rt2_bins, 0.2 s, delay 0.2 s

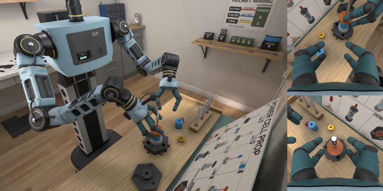R 564 -55 119, 51 41 -76, 63 -78 0, 59, tips 19 -38 131, 19 37 131, -19 38 131, -19 -38 131. L 529 76 112, 37 -58 -72, -84 -55 1, 49, tips 19 33 131, 19 -33 131, -19 -33 131, -19 33 131. Base. Camera 814 -416 553, -54 63 -56, 76 65 -1

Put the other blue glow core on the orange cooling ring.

0 138 95 130 128 128 136 144 128 130 128 128 126 128 128 125 128 128 131 128 131 124 122 128 128 128 141 128 128 128 128 128 128 128 128 128 128 128 128 128 128 128
